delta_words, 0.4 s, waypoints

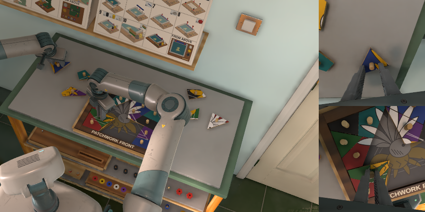R -113 1405 861, 0 100 0, 68 0 -73, 12. L -341 1409 1144, 5 93 37, -99 0 14, 36. Base. Camera 1451, 8 83 55, 100 -10 0

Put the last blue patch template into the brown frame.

R left 2 down 1 away 2 tipaway 0 open 11 L down 1 close 36 B500500500
